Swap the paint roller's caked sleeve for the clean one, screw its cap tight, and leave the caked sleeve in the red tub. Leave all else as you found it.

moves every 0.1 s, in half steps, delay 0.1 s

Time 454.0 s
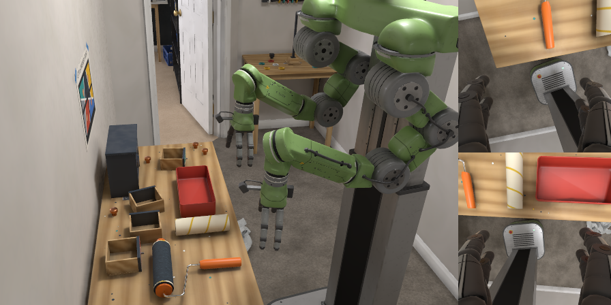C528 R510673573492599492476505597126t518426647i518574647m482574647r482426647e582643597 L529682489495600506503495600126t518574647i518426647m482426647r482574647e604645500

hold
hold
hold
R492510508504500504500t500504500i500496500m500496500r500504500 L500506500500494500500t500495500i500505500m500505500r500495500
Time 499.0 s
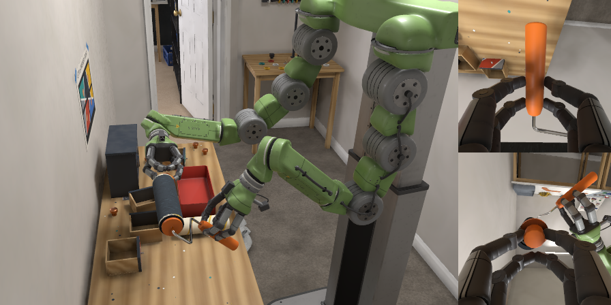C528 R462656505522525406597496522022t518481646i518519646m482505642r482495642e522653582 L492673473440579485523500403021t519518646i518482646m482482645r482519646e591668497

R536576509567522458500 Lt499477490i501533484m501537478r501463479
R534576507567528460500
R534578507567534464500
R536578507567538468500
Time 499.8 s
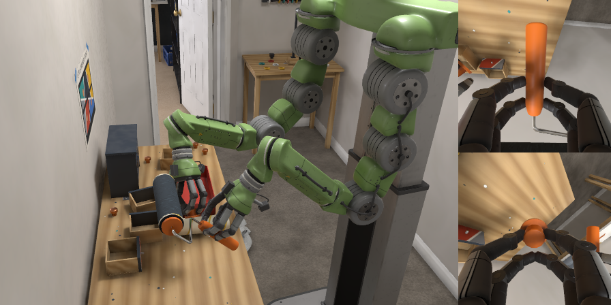C528 R477692510510589456571463441022t518481646i518519646m482505642r482495642e535656574 L492673473440579485523500403021t518519646i518482646m482482646r482519646e591668497

R534580507556556492500
R532580507552554498500
R528580505544546503500
R520580503532536503500
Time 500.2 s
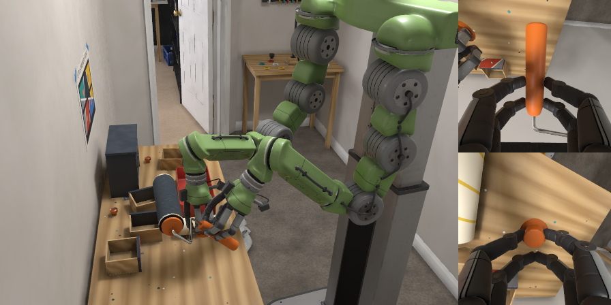C528 R483708512503599488543488411022t518481646i518519646m482505642r482495642e540656568 L492673473440579485523500403021t518519646i518482646m482482646r482519646e591668497

R512576502518522503500
R506568502508510502500
R504552502
R502538502
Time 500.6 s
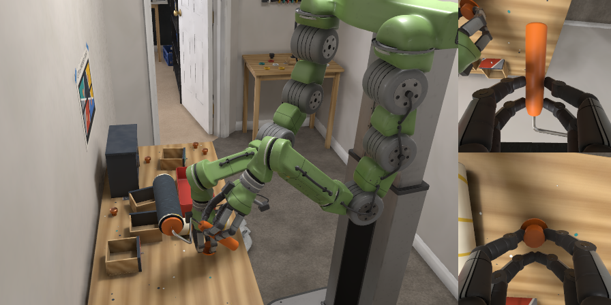C528 R485725512501600501530500405022t518481646i518519646m482505642r482495642e539657565 L492673473440579485523500403021t518519646i518482646m482482646r482519646e591668497

R502524502
R502512502
hold
hold
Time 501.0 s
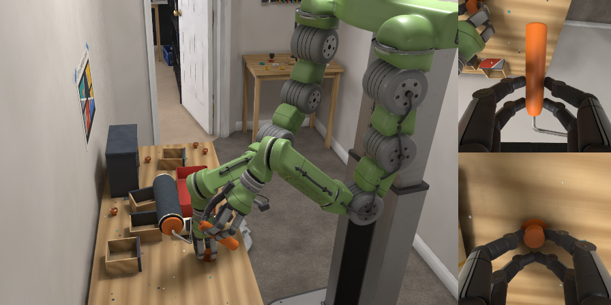C528 R485728512501600500530500405022t518481646i518519646m482505642r482495642e540657565 L492673473440579485523500403021t518519646i518482646m482482646r482519646e591668497

Rt500521491i501470486m500481489r500519489
Rt500507498i500489497m500493497r500507497
Rt500499500i500501500m500501500r500499500
Rt500499500i500501500m500501500r500499500
R502494500t500499500i500501500m500501500r500499500
R502482500t500498500i500502500m500502500r500498500
R498462502500502502500t500495500i500505500m500508501r500492501
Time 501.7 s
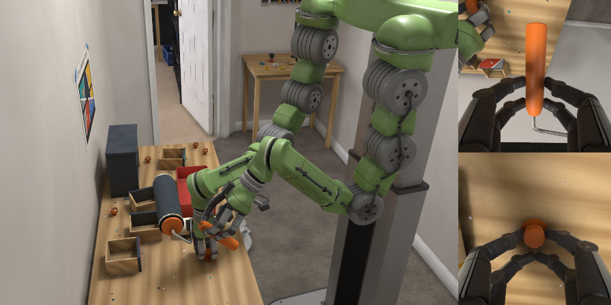C528 R485726512501600500530500405028t518478647i518522647m482508643r482492643e540657565 L492673473440579485523500403021t518519646i518482646m482482646r482519646e591668497

R496444506500506502500t500489500i500511500m500519503r500481503
R492430514498516504500t500485500i500514500m500524503r500475503
R485418521496526508500t500483500i500517500m500526503r500474503
R475412527496538510500m500519501r500481501
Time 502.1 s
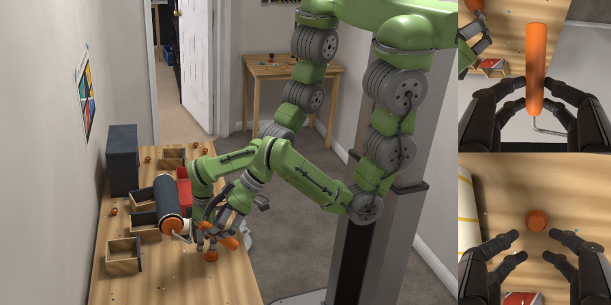C528 R482711515497600499519499402058t518462647i518536647m482531646r482469646e541656568 L492673473440579485523500403021t518519646i518482646m482482646r482519646e591668497

R469408531494552512500t500495500
R465404529490560514500r500495500
R465398521487564516500
R466394509485568517500e492476494
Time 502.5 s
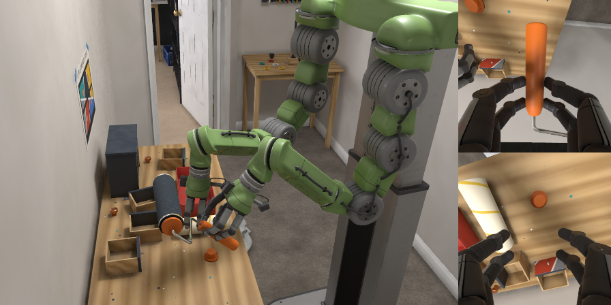C528 R475692520486599496482493402070t518457647i518543647m482542646r482458647e541652570 L492673473440579485523500403021t518519646i518482646m482482646r482519646e591668497

R470392495483570517500m500501500r500499500e483474485
R471394481481568517500e483464479 Le502500500
R477400471478564515500e481460473
R481404461476560513500e483456469 Le502502500
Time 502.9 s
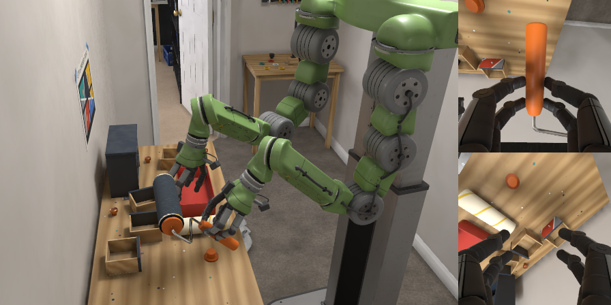C528 R468669518471595493439476425070t518457647i518543647m482543646r482457647e537645566 L492673473440579485523500403021t518519646i518482646m482482646r482519646e591668497

R484408452474556513500e485456460
R490416442474552511500e487456458 Le502502500
R492428434476546511500
R496450428482536509500
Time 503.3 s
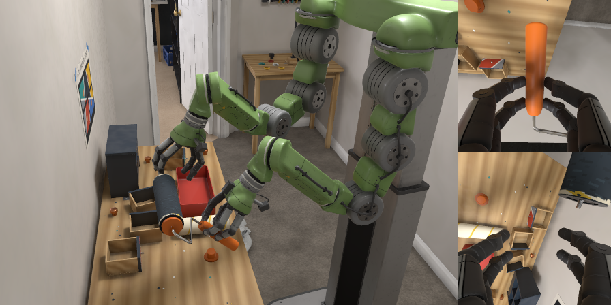C528 R464647504458590490416457466070t518457647i518543647m482543646r482457647e534635557 L492673473440579485523500403021t518519646i518482646m482482646r482519646e591668497

R501470422486524506500
R505494422492512504500
R508512426496504502500
R506520438
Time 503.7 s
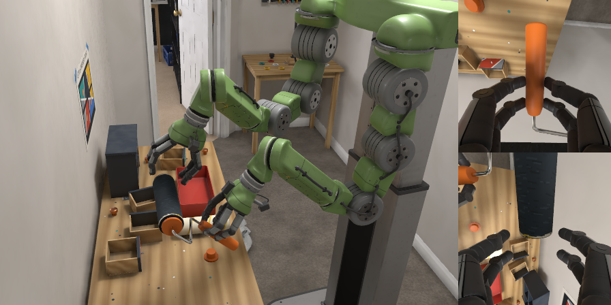C528 R464645487454588490414453479070t518457647i518543647m482543646r482457647e533629546 L492673473440579485523500403021t518519646i518482646m482482646r482519646e591668497

R506518452
R505514470
R503508484
R502504496
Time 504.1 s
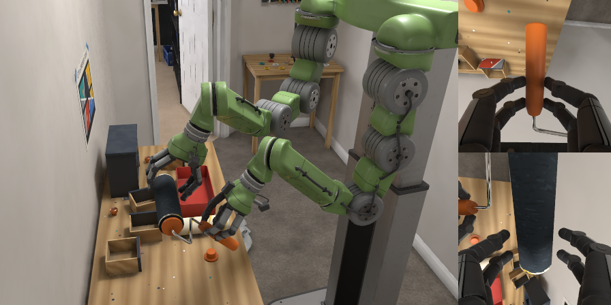C528 R465647479454588489414453479070t518457647i518543647m482543646r482457647e533627542 L492673473440579485523500403021t518519646i518482646m482482646r482519646e591668497

hold
hold
hold
Rt500503500i500497500m500497500r500503500
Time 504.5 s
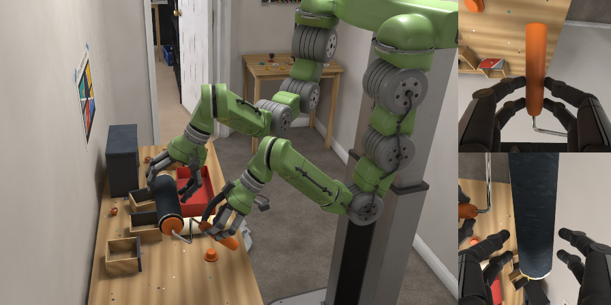C528 R465647479454588489414453479070t518457647i518543647m482543646r482457647e533627542 L492673473440579485523500403021t518519646i518482646m482482646r482519646e591668497

Rt500508500i500492500m500491500r500508500
Rt500512500i500488500m500488500r500512500
Rt500512500i500488500m500489500r500511500
Rt500507499i500490498m500490499r500510498
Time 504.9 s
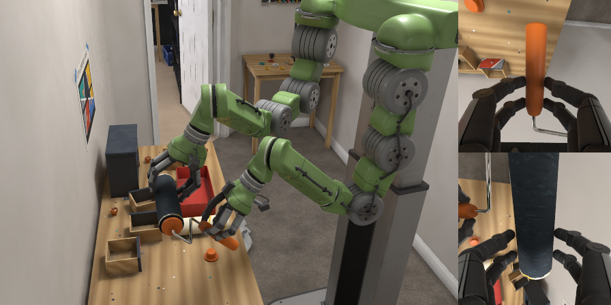C528 R465647479454588489414453479051t518467647i518534647m482533647r482467647e533627542 L492673473440579485523500403021t518519646i518482646m482482646r482519646e591668497

Rt500515495i500476493m500476493r500523493
Rt500525491i500463486m500463486r500537486
R500500510i500463486m500463486 Lt500477489m500536479
R497500522
R493500540i500465487m500465487r500535487
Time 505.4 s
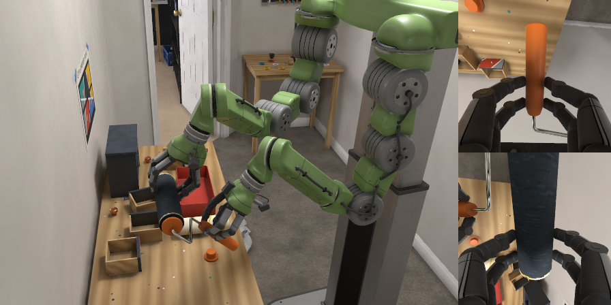C528 R464647481454588489414453479048t518468646i518533646m482532646r482468646e533628543 L492673473440579485523500403021t518519646i518482646m482482646r482519646e591668497

R490502556
R486500570t500523493r500534488
R484502577
R483502579e497524542
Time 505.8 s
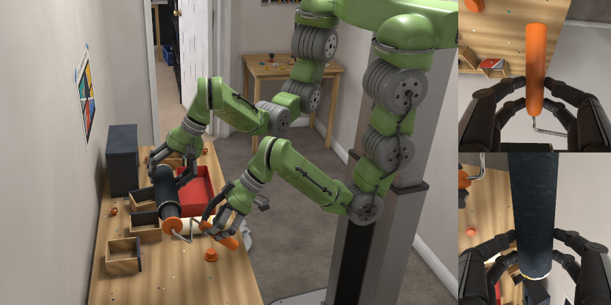C528 R461647495454588489414453479048t518468646i518533646m482532646r482468646e533633552 L492673473440579485523500403021t518519646i518482646m482482646r482518646e591668497

R483500581t500522493i500466488m500466488e495522542
R483500581e499518540
R485500579e501514540
R485502581e501514538
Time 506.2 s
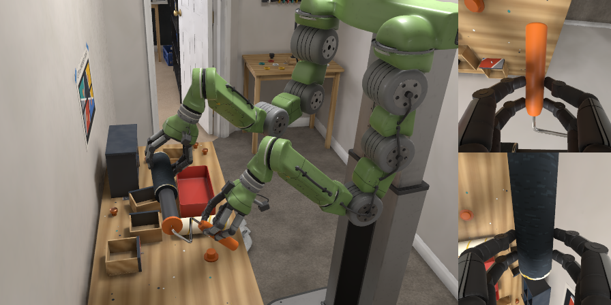C528 R456647514454588489414453479048t518468646i518533646m482532646r482468646e533637561 L492673473440579485523500403021t518519646i518482646m482482646r482518646e591668497

R485504581e501512538
R489510580502502498500e503512538
R495520584502502494500e507514540
R503534590504502492500e511518544
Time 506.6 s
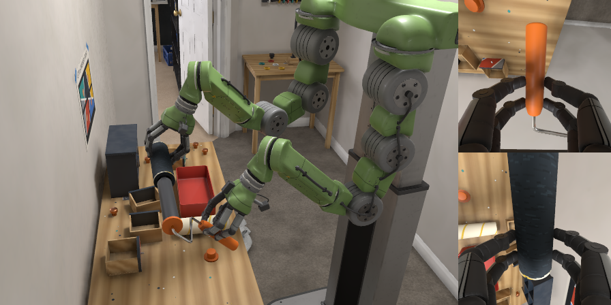C528 R454650530456589489413455479048t518468646i518533646m482532646r482468646e534640570 L492673473440579485523500403021t518519646i518482646m482482646r482519646e591668497

R509548594506502488500e517522543
R515560596506502486500e519522543
R519564597507504484500e523522541
R521566599507504482500
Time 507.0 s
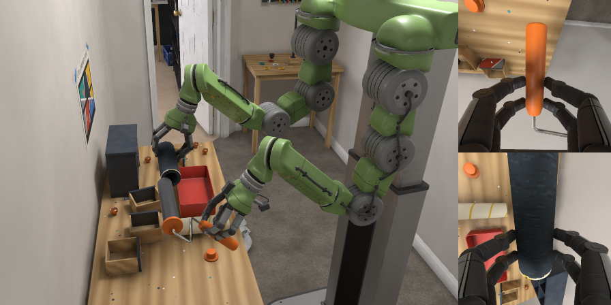C528 R457662551465594494409465479048t518468646i518533646m482532646r482468646e538646580 L492673473440579485523500403021t518519646i518482646m482482646r482519646e591668497

R521566597507504482500
R521568597507504484500
R521568597507502484500
R521568599507502484500
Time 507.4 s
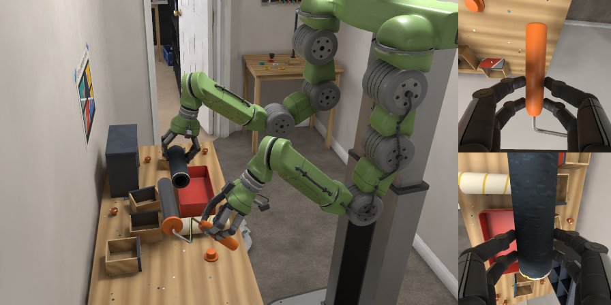C528 R462679576479598500404480480048t518468646i518533646m482532646r482468646e543650587 L492673473440579485523500403021t518519646i518482646m482482646r482519646e591668497

R521568597507504484500
R521568597507504484500
R521566597507504484500
R519560587507502484500e497520516 Le500498500
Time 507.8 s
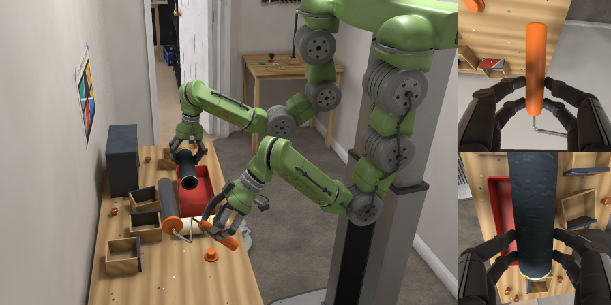C528 R466692595490599504402491481048t518468646i518533646m482532646r482468646e546653592 L492673473440579485523500403021t518519646i518482646m482482646r482519646e591668497

R514550576508502488500
R510536554506502492500
R509524532504502494500
R505510516
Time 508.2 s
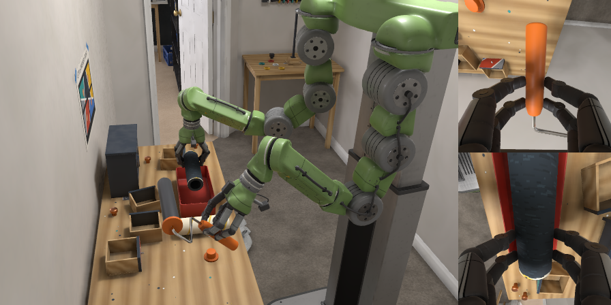C528 R469700607498600508402500482048t518468646i518533646m482532646r482468646e544656595 L492673473440579485523500403021t518519646i518482646m482482646r482519646e591668497

hold
hold
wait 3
R502500498
hold
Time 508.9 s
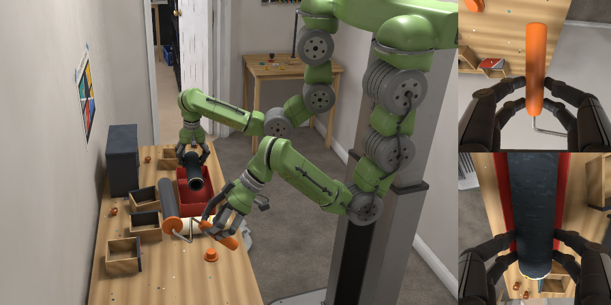C528 R469700608498600509402500483048t518468646i518533646m482532646r482468646e544656595 L492673473440579485523500403021t518519646i518482646m482482646r482519646e591668497

hold
hold
R502510498498498500500
R502520494494498498500
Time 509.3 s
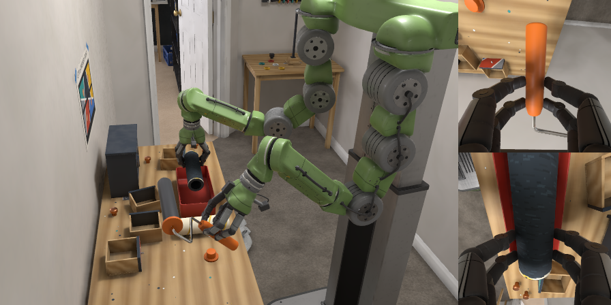C528 R469701607498600508402500482048t518468646i518533646m482532646r482468646e545656595 L492673473440579485523500403021t518519646i518482646m482482646r482519646e591668497

R502532494492498498500
R504544494494498498500
R502552494496498500500
R502554496
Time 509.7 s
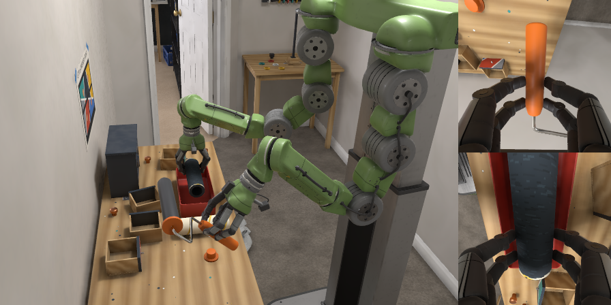C528 R469712606500600504402500480048t518468646i518533646m482532646r482468646e545658595 L492673473440579485523500403021t518519646i518482646m482482646r482519646e591668497

R504548500498500500500
R502536500
R502524500
R502514500
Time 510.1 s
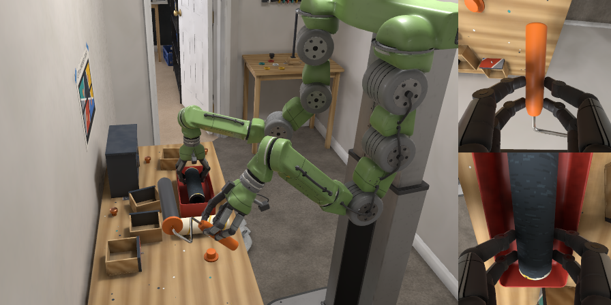C528 R469718606500600503402501480048t518468646i518533646m482532646r482468646e546660595 L492673473440579485523500403021t518519646i518482646m482482646r482519646e591668497

hold
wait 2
Rt500511498i500482496m500482496r500518496
Rt500500501i500499500m500499500r500501500
Rt500499500i500501500m500501500r500499500
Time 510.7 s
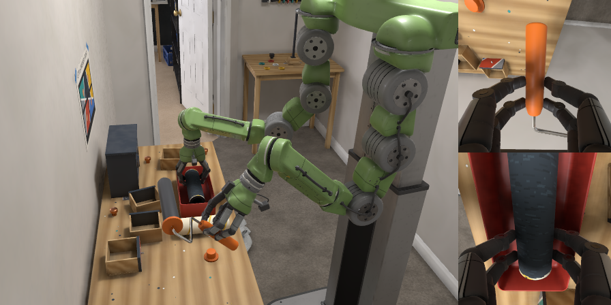C528 R469719606500600503402500480050t518467647i518533647m482533646r482467647e546660595 L492673473440579485523500403021t518519646i518482646m482482646r482519646e591668497

R502500500t500499500i500501500m500501500r500499500
R502492500t500499499i500502500m500502500r500499500
R502480500t500498500i500503500m500502500r500498500
R502462500t500495500i500505500m500505500r500495500
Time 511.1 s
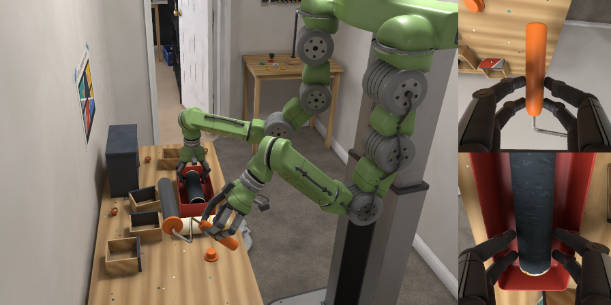C528 R469718606500600503402500480053t518466646i518535647m482535646r482465647e546660595 L492673473440579485523500403021t518519646i518482646m482482646r482519646e591668497

R504448498500500502500
R506442492498506504500
R509446480496516508500
R517460461493532516500
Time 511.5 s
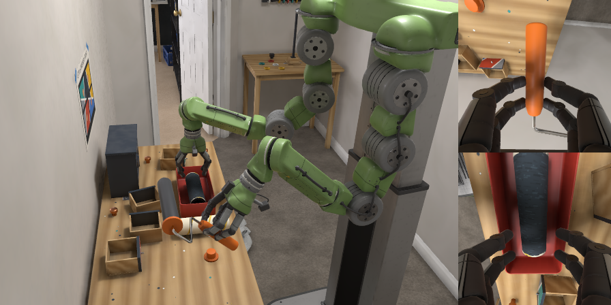C528 R470706604497600502401497484062t518461646i518539647m482539646r482461647e548657595 L492673473440579485523500403021t518519646i518482646m482482646r482519646e591668497

R524482443489544522500
R532500425485556527500e586520489 Le500498500
R535512415479564531500
R535518413473566533500
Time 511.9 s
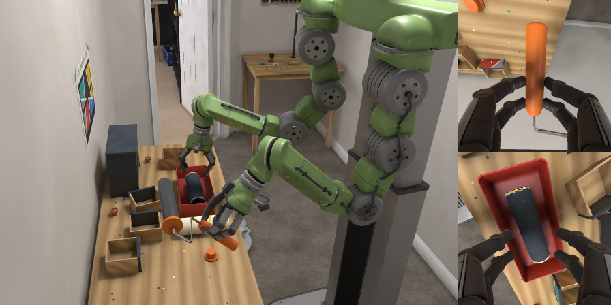C528 R475703588476597497407477527062t518461646i518539647m482539646r482461647e565660592 L492673473440579485523500403021t518519646i518482646m482482646r482519646e591668497

R535518413469566533500
R535518413463562533500
R535518413459560531500
R535520411455558529500
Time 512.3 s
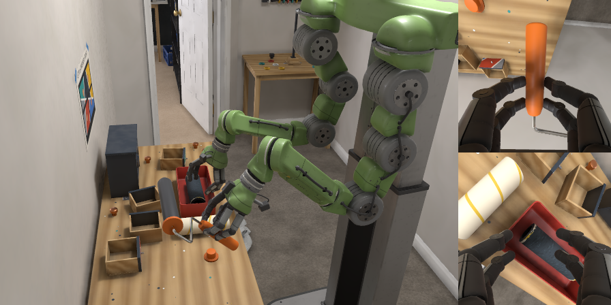C528 R482706568450586491438472573062t518461646i518539647m482539646r482461647e586661599 L492673473440579485523500403021t518519646i518482646m482482646r482519646e591668497

R533520413453554530500
R531518421453548528500
R528516431459538521500
R518514449468526515500
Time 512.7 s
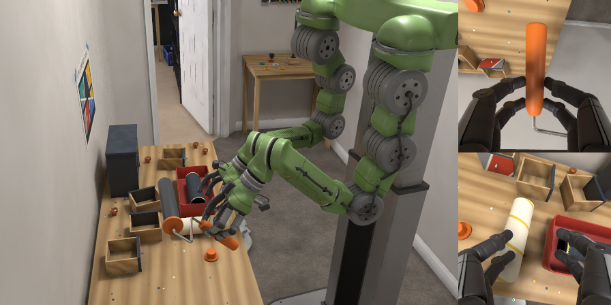C528 R488708553432573487470489595062t518461646i518539647m482539646r482461647e588660611 L492673473440579485523500403021t518519646i518482646m482482646r482519646e591668497

R511510470480516509500
R506504486490508504500
R504502496496502502500
R502502500
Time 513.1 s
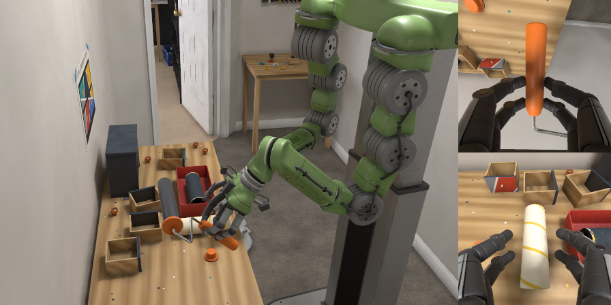C528 R489709547427566486481500598062t518461646i518539647m482539646r482461647e586661613 L492673473440579485523500403021t518519646i518482646m482482646r482519646e591668497

hold
hold
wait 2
R500504502
hold
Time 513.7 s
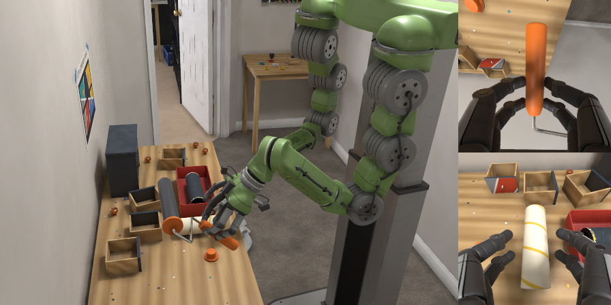C528 R489709547427566486481500598062t518461646i518539647m482539646r482461647e586661613 L492673473440579485523500403021t518519646i518482646m482482646r482519646e591668497

hold
hold
R498512500
R494524498
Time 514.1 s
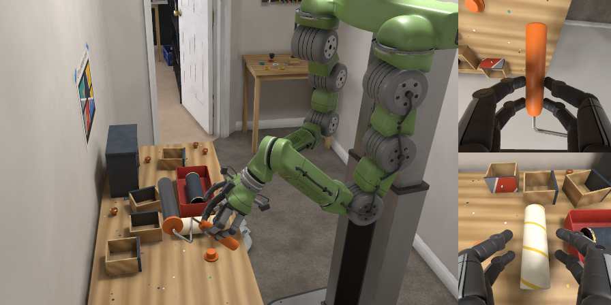C528 R489711547427566486481500598062t518461646i518539647m482539646r482461647e586661613 L492673473440579485523500403021t518519646i518482646m482482646r482519646e591668497

R492538498500502500500
R490550498
R492552498
R498548498500500498500
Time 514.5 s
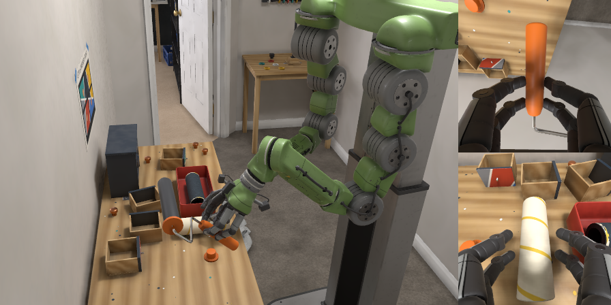C528 R487722546427567487482500598062t518461646i518539647m482539646r482461647e584663610 L492673473440579485523500403021t518519646i518482646m482482646r482519646e591668497

R500538500
R500524500500500500500
R500510500
R502504500
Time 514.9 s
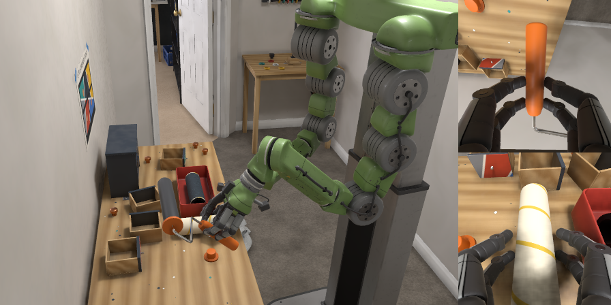C528 R486726546427567487482500598062t518461646i518539647m482539646r482461647e583664609 L492673473440579485523500403021t518519646i518482646m482482646r482519646e591668497

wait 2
Rt500503500i500497500m500497500r500503500
Rt500508500i500492500m500492500r500508500
Rt500503500i500496500m500496500r500504500
Rt500512498i500483497m500483497r500517497
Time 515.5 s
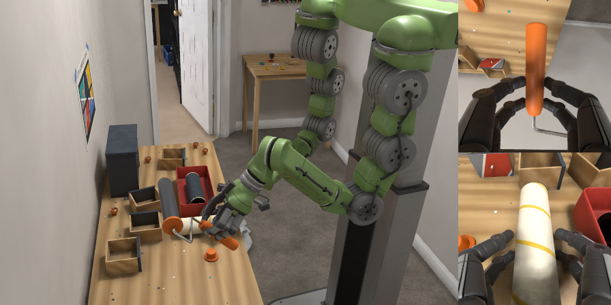C528 R487726546427567487482500598053t518466646i518535647m482535646r482465647e583664609 L492673473440579485523500403021t518519646i518482646m482482646r482519646e591668497

Rt500503500i500497500m500497500r500503500
Ri500498500m500499500r500502500 Li499533484m499536480r499463478
Rt500511498i500483496m500485497r500515497
Rt500521493i500469489m500471490r500529490
R500500500t500524492i500466487m500468488r500532488
